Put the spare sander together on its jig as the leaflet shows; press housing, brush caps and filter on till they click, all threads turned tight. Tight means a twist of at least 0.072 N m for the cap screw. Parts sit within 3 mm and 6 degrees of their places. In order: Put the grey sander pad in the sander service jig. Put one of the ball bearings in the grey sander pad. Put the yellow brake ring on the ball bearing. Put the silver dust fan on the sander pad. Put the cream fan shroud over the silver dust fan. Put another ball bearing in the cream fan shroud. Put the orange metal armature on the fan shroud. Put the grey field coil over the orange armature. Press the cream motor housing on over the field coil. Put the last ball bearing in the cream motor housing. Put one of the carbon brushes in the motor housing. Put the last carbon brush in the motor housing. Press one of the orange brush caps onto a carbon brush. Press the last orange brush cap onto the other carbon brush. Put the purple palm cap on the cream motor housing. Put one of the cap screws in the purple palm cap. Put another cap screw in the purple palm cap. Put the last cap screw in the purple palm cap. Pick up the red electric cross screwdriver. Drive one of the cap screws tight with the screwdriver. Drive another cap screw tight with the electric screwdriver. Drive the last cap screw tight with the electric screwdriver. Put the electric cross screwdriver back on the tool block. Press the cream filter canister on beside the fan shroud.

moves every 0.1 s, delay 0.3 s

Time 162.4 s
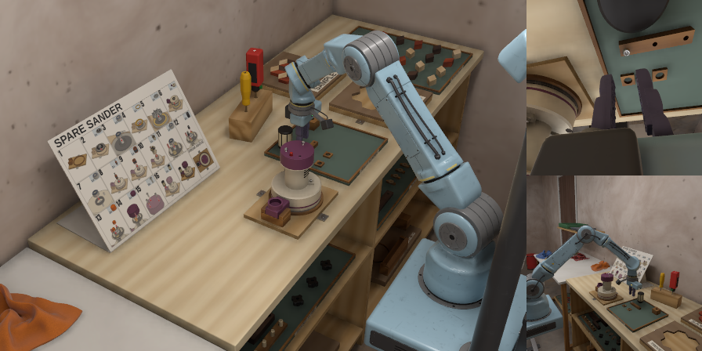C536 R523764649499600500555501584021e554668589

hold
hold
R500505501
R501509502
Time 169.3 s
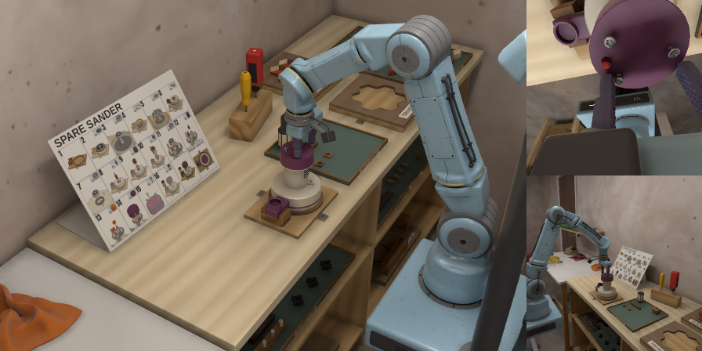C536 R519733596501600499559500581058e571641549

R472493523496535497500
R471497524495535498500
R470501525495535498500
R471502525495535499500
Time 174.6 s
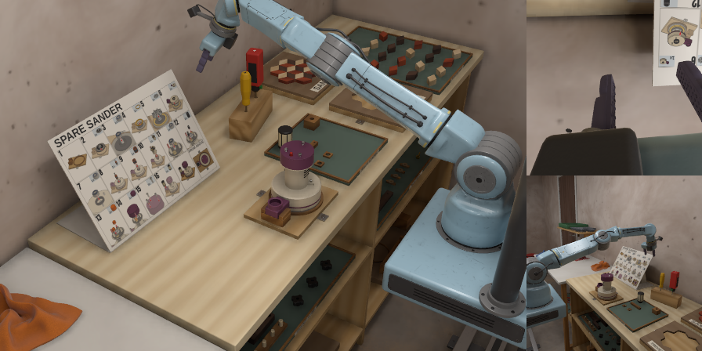C536 R465708675461591514467500406058e543675612

B500439499
B500445499
B500452500
B500461500
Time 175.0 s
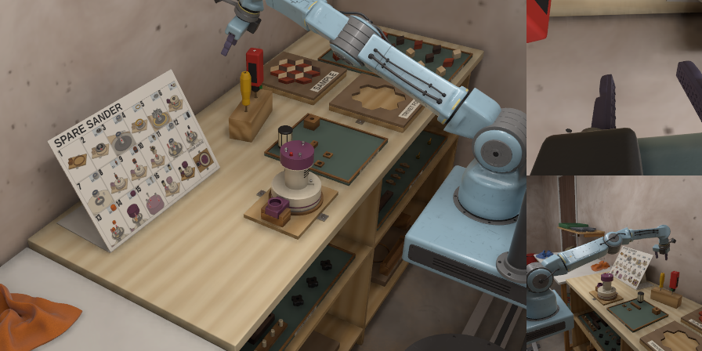C536 R480708698461591514467500406058e558675635

B500471500
B500482500
B500493500
hold
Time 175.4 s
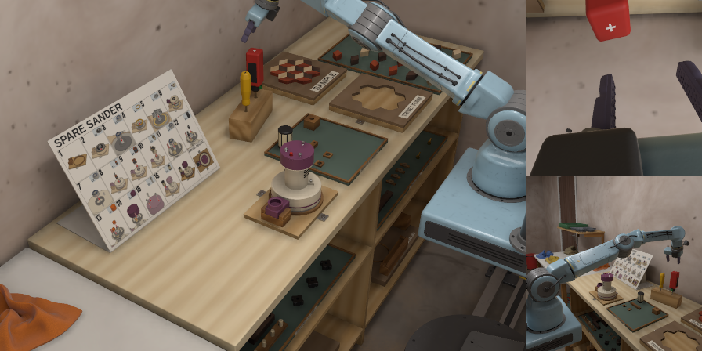C536 R492708715461591514466500406058e567675650

hold
R500500500
hold
hold
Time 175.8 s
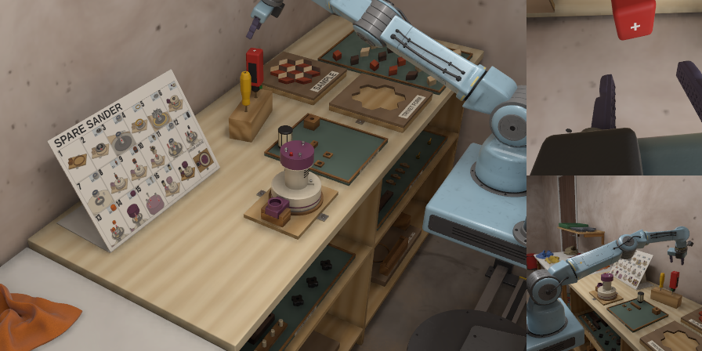C536 R493708717461591514467500406058e568675651

R500508500
R500516500
R499523499500501500500
R500524500
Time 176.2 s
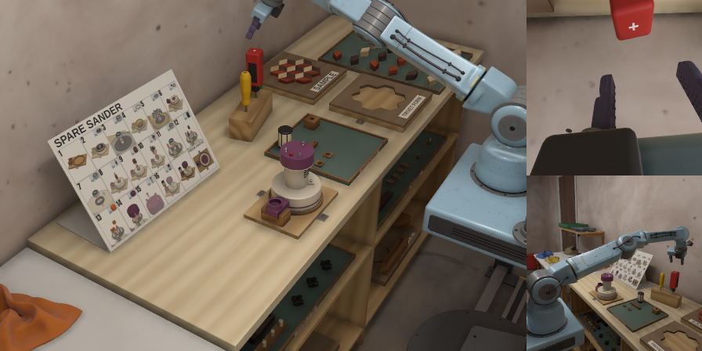C536 R493709717461591514466500406058e568674651

R500516500
R500505500
hold
hold
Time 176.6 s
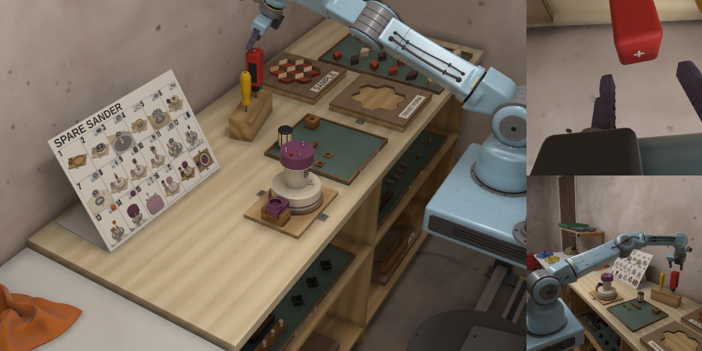C536 R493718717461591514466500406058e565675647

R498508500501500500500
R496518500
R496526499
R499529500
R501526500
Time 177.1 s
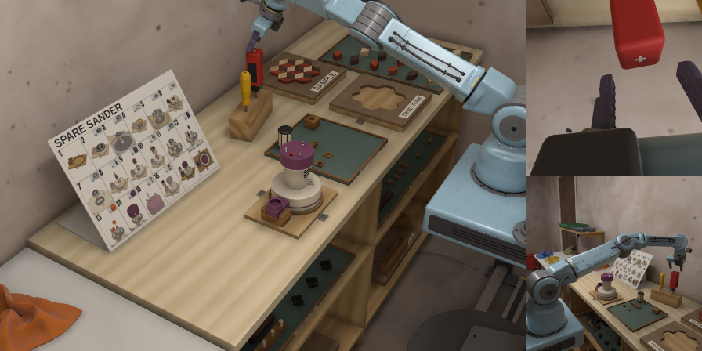C536 R492720717461591515466501406058e564676647

R500522500
R499513498
R499504496
R499499497
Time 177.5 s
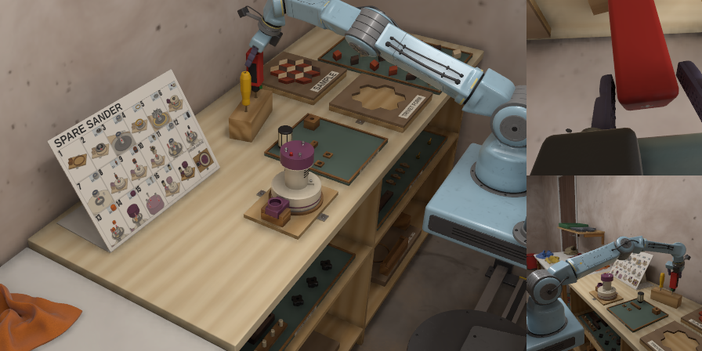C536 R492732717461591515466501406058e562679646

hold
hold
R500500500500500500460
R500500500500500500460
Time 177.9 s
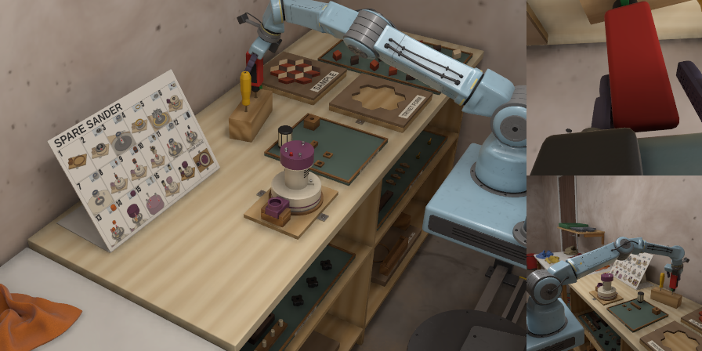C536 R491734716461591515466501406058e562679644

R500500500500500500460
R500500500500500500460
R500500500500500500490
R500500500500500500490
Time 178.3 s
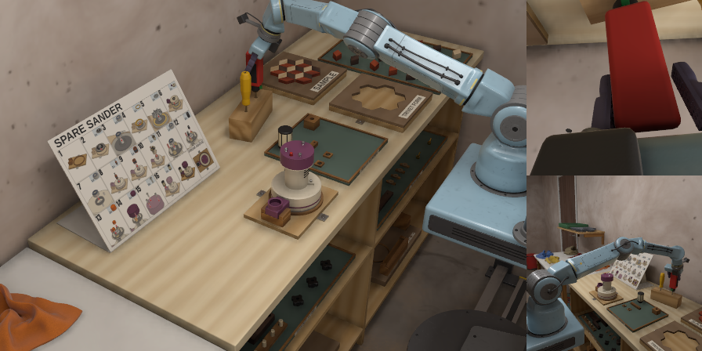C536 R491734716461591515466501406042e562679644

R500495500500500500490
R500486500
R500472500
R501459500
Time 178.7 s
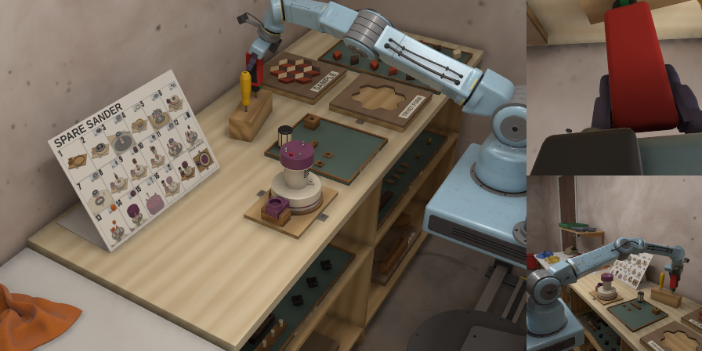C536 R491734716461591515466501406041e562679644

R501450499
R501447497500499500500
R503450488500497500500
R506456477500496500500
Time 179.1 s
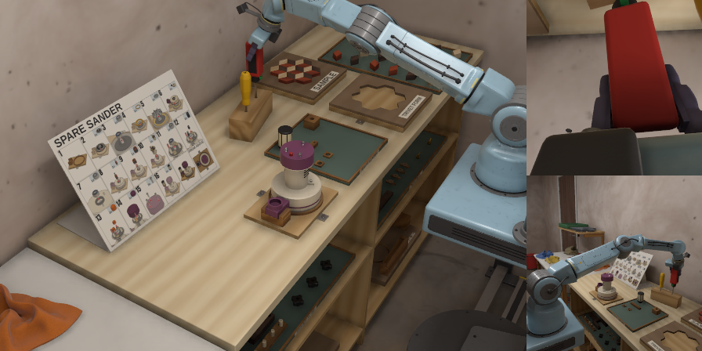C536 R492721716461591515466501406041e565674646

R507464464500496500500
R508477459500496500500
R510486456500496500500e502460449
R512490452499496500500
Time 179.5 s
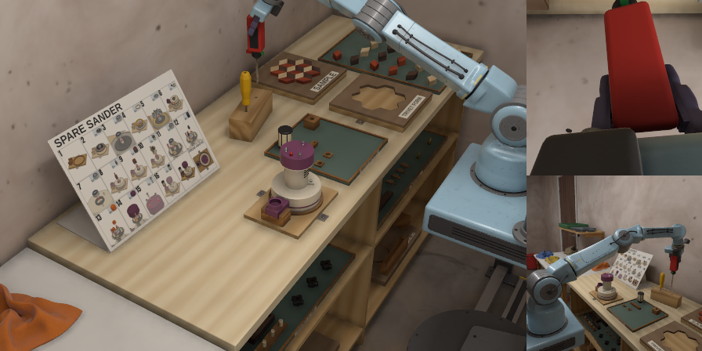C536 R493700709460591513470501405041e567661638

R512492448499497500500
R512494448500496500500
R512494448500496500500
R513494447499496499500
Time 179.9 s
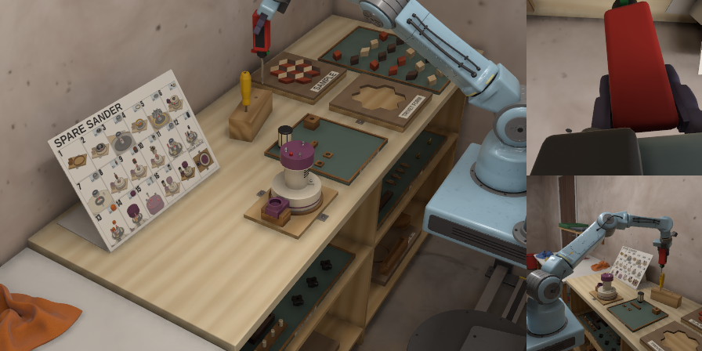C536 R497694689459591511476501403041e569644616

R513494448499496499500
R512494447499496500500
R512493447500496500500
R512493448500496500500
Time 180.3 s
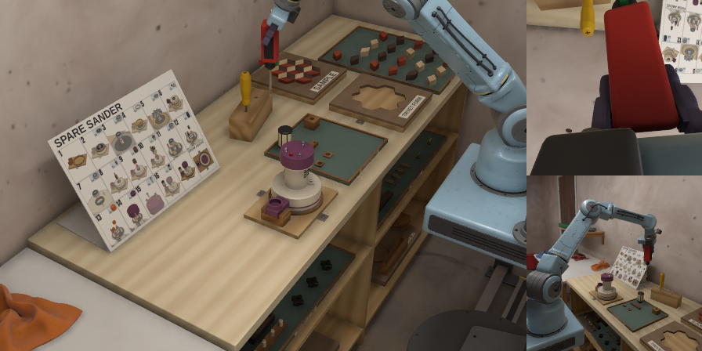C536 R503692667459591508482501402041e578632599

R512494448499496500500
R513494449499496500500
R513494449500496499500
R512494448500496499500
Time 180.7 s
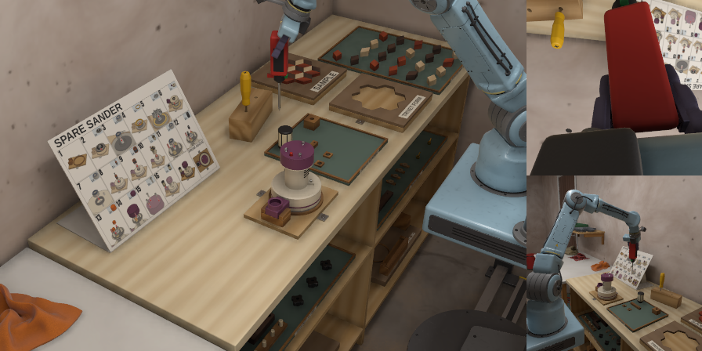C536 R508689644458590506488501401041e589623586

R512495448499496500500
R512497450499496500500e526492480
R511501453500496500500
R508507464500497500500
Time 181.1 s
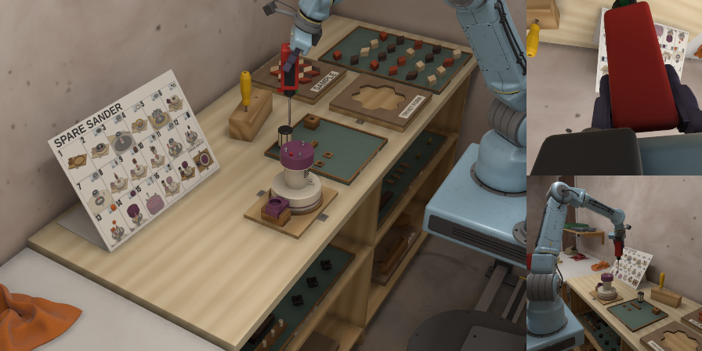C536 R513687621458591503494501400041e602617576

R505510479499498500500
R502506491
R501501497
hold
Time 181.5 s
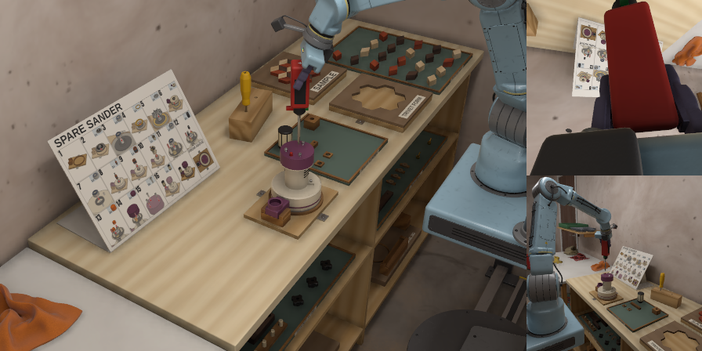C536 R517689604458591501499500400041e609616570

hold
R500502501
R500504501
R500505501
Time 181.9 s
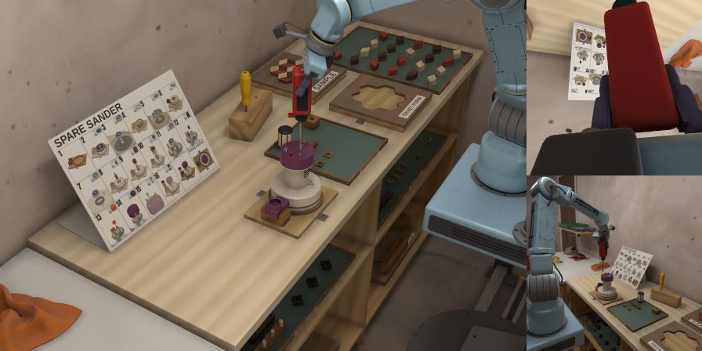C536 R517690602458591500499500400041e609616570

R500505500
R500505500
R500504500501500500500
R500505500
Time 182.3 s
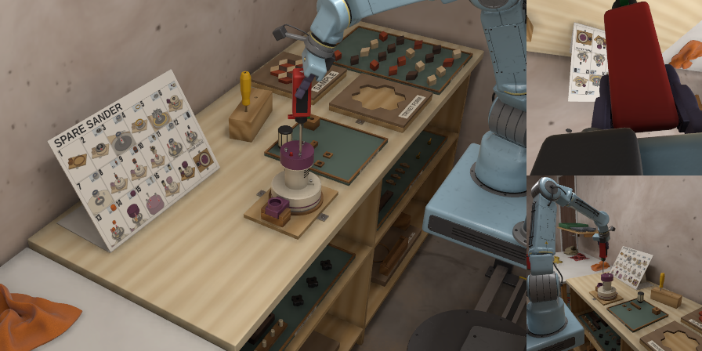C536 R517692603458591500499500400041e608616570

R499506500
hold
R499507500
R499508500502500500500
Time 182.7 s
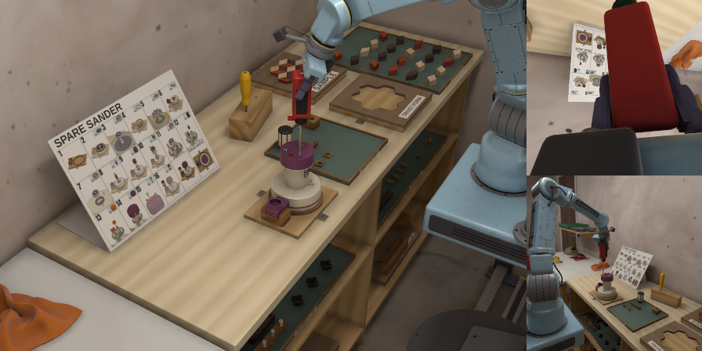C536 R517692603457590500499500400041e608616570

R499509500
hold
hold
R499509500
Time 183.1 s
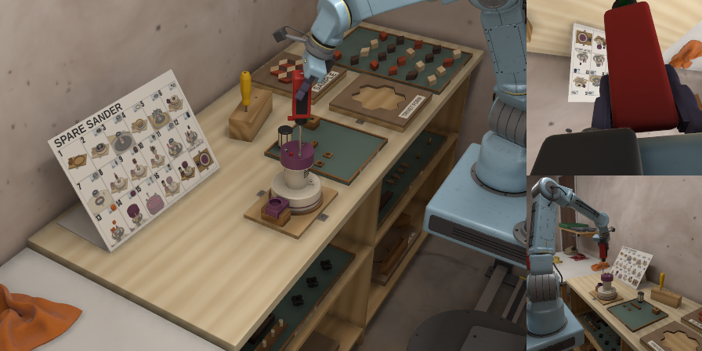C536 R517692603457590500499500400041e608616570

hold
hold
R498509501
hold
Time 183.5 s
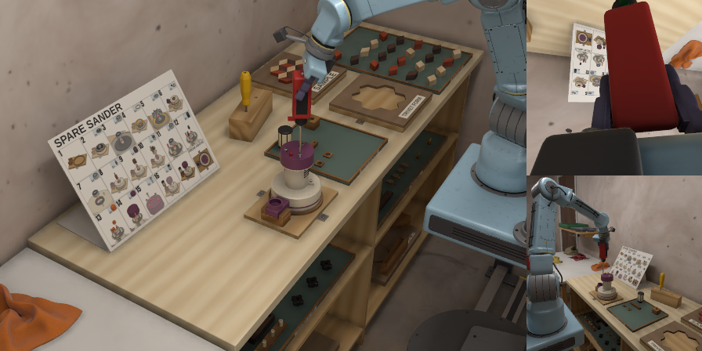C536 R517693603457590500499500400041e608616570

R499509500
R499509500
hold
hold
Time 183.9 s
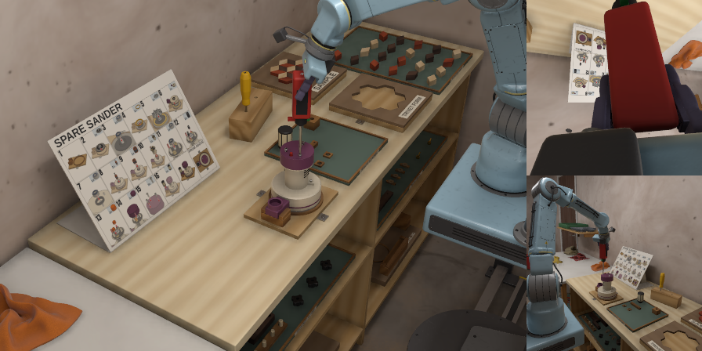C536 R517693603457590500499499400041e607616570

R499510500
hold
hold
hold
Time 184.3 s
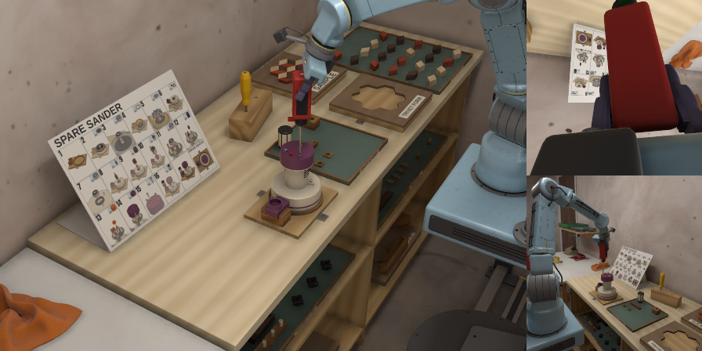C536 R517693603457590500499499400041e607616570

hold
R498510500
hold
hold
